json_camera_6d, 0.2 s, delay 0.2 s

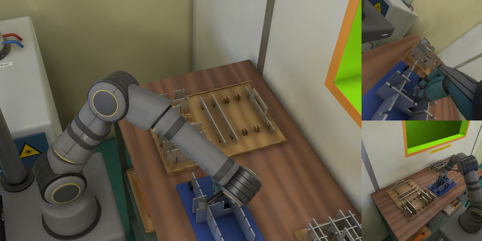R 92 176 1135, 1 65 76, -19 -74 64, 0, tips 13 33 104, 18 43 106, 3 46 105. Base. Camera 1015, 0 -69 -72
{"arm": {"position": [0.092, 0.176, 1.135], "rotation": [-0.982, 0.150, -0.114, -0.188, -0.743, 0.643], "gripper": 0.000, "thumb": [0.013, 0.033, 0.104], "index": [0.018, 0.043, 0.106], "middle": [0.003, 0.046, 0.105]}, "base": [0.000, 0.000, 0.000]}

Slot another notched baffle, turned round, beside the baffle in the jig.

{"arm": {"position": [0.091, 0.178, 1.137], "rotation": [-0.982, 0.150, -0.113, -0.188, -0.742, 0.643], "gripper": 0.000, "thumb": [0.014, 0.036, 0.103], "index": [0.018, 0.042, 0.105], "middle": [0.003, 0.045, 0.104]}, "base": [0.000, 0.000, 0.000]}
